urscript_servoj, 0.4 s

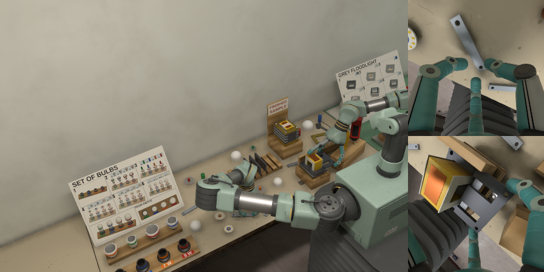R joints 93 52 -106 112 -92 60 -54, 451 -148 104, 0 50 -87, 0 -87 -50, 137, tips 0 -112 126, 53 25 148, -53 24 148. L joints 100 53 -124 118 -119 76 18, 414 281 36, 0 0 -100, 90 -43 0, 29, tips 0 22 146, 19 -11 146, -19 -11 146. Torso joints 349. Base. Camera -520 794 1344, 72 -28 -63, -44 -89 -12
servoj([1.6178, 0.9053, -1.8480, 1.9586, -1.5970, 1.0490, -0.9448]) # right
rq_move(10) # right
set_thumb([0.000, -0.112, 0.126]) # right
set_index([0.053, 0.025, 0.148]) # right
set_middle([-0.053, 0.024, 0.148]) # right
servoj([1.7471, 0.9296, -2.1670, 2.0663, -2.0698, 1.3201, 0.3146]) # left
rq_move(203) # left
set_thumb([0.000, 0.022, 0.146]) # left
set_index([0.019, -0.011, 0.146]) # left
set_middle([-0.019, -0.011, 0.146]) # left
set_torso([0.349])
set_base([0.000, 0.000, 0.0000])

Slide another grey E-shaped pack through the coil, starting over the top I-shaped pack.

servoj([1.6161, 0.8763, -1.8436, 1.9643, -1.6136, 1.0398, -0.9010]) # right
rq_move(37) # right
set_thumb([0.000, -0.112, 0.127]) # right
set_index([0.032, 0.020, 0.148]) # right
set_middle([-0.032, 0.020, 0.148]) # right
rq_move(202) # left
set_thumb([0.000, 0.023, 0.146]) # left
set_index([0.020, -0.012, 0.146]) # left
set_middle([-0.020, -0.012, 0.146]) # left
set_base([0.000, 0.000, 0.0004])
